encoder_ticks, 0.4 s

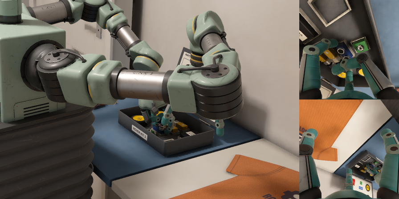R joints 109 72 -92 126 -119 124 101, 359 -351 981, 0 0 -100, 0 100 0, 142, tips 0 -82 147, 71 41 147, -71 41 147. L joints 102 -1 -122 92 -109 66 -111, 497 -62 807, 20 -3 -98, -97 11 -20, 53, tips 0 -28 102, 33 -18 147, -32 -18 147. Torso joints 295. Base. Camera -532 -1134 1494, 63 68 -37, 75 -66 6
3292,2867,1000,3478,695,3459,3203,142,0,-82,147,71,41,147,-71,41,147,3208,2038,665,3097,803,2805,784,53,0,-28,102,33,-18,147,-32,-18,147,295,0,0,2048

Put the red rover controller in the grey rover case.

3292,2867,1001,3478,695,3459,3203,142,0,-82,147,71,41,147,-71,41,147,3288,2067,706,3130,860,2857,778,53,0,-29,102,34,-18,147,-32,-18,147,295,0,0,2048
